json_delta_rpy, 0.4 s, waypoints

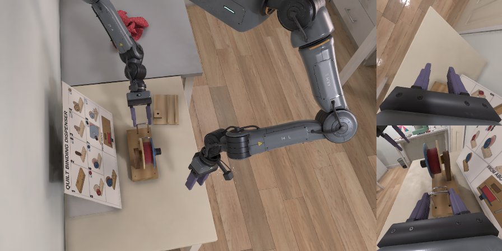R 349 -66 92, 57 70 -43, 77 -64 0, 49. L 428 260 153, 42 1 -91, 87 -30 40, 42. Base. Camera 836 432 1299, -43 -25 -87, -63 77 9

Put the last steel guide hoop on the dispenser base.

{"right": {"position": {"x": 0.0, "y": -0.6, "z": -16.1}, "rotation": {"roll": -0.5, "pitch": 0.1, "yaw": -0.5}, "grip": 0.41}, "left": {"position": {"x": 0.0, "y": 0.1, "z": 0.0}}, "base": {"forward": -0.1, "left": 0.0, "turn_left": 0.0}}
